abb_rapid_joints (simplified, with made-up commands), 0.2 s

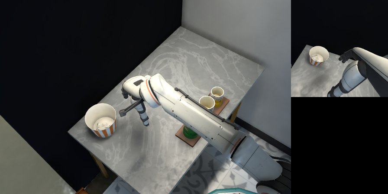R joints 1 0 91 -31 63 7, 644 -31 229, 1 1 -100, 94 -34 1, 130, tips 21 -9 177, 34 142 178, 9 142 178, -14 57 94, -30 55 84. Torso joints 179. Base. Camera 179 341 1152, 42 -38 -82, -74 -66 -7
MoveAbsJ [1.0,-0.3,91.1,-30.6,63.1,6.7], v10, fine, tool0;
g_MoveTo 130.3;
Set_thumb [20.9,-9.2,176.8];
Set_index [33.8,142.3,178.3];
Set_middle [9.2,142.4,178.2];
Set_ring [-13.8,57.5,94.1];
Set_little [-30.4,55.2,84.2];
Set_torso [179.5];
Set_base [0.0,0.0,0.0];

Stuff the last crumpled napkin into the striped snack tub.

Stop;
